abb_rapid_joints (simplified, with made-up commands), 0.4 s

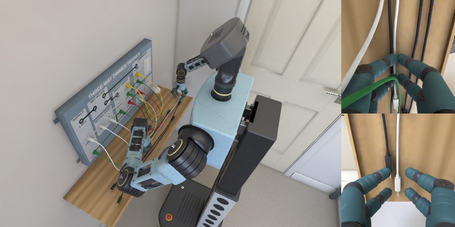R joints 68 82 -106 97 80 -53 19, 368 -455 47, 0 0 -100, 100 1 0, 20, tips 19 -18 131, 19 18 131, -19 18 131, -19 -18 131. L joints 37 18 -73 92 41 -87 67, 372 22 22, 0 -1 -100, -100 1 0, 0, tips 19 5 133, 19 -8 133, -19 -8 133, -19 6 133. Torso joints 798. Base. Camera 2 545 1016, 26 -62 -74, -90 -43 5
T_ROB_R: MoveAbsJ [67.7,81.7,-105.5,96.9,80.3,-53.0,18.6], v10, fine, tool0;
T_ROB_R: g_MoveTo 20.2;
T_ROB_R: Set_thumb [18.5,-18.4,131.2];
T_ROB_R: Set_index [18.6,18.0,131.0];
T_ROB_R: Set_middle [-18.6,18.2,131.0];
T_ROB_R: Set_ring [-18.6,-18.0,131.3];
T_ROB_L: MoveAbsJ [36.9,18.5,-73.4,92.4,40.7,-87.4,66.8], v10, fine, tool0;
T_ROB_L: g_MoveTo 0.0;
T_ROB_L: Set_thumb [18.9,4.8,132.6];
T_ROB_L: Set_index [18.6,-7.7,132.9];
T_ROB_L: Set_middle [-18.6,-7.8,133.0];
T_ROB_L: Set_ring [-18.6,5.6,133.3];
Set_torso [798.3];
Set_base [0.0,0.0,0.0];

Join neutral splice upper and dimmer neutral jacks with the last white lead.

T_ROB_R: g_MoveTo 20.9;
T_ROB_R: Set_thumb [18.5,-18.7,131.6];
T_ROB_R: Set_index [18.6,17.9,130.6];
T_ROB_R: Set_middle [-18.6,18.9,131.8];
T_ROB_L: MoveAbsJ [37.2,19.7,-72.7,94.6,41.4,-88.7,66.9], v30, fine, tool0;
T_ROB_L: Set_thumb [18.9,-7.3,126.8];
T_ROB_L: Set_index [18.6,10.1,124.6];
T_ROB_L: Set_middle [-18.6,11.1,124.4];
T_ROB_L: Set_ring [-18.6,-13.1,123.9];
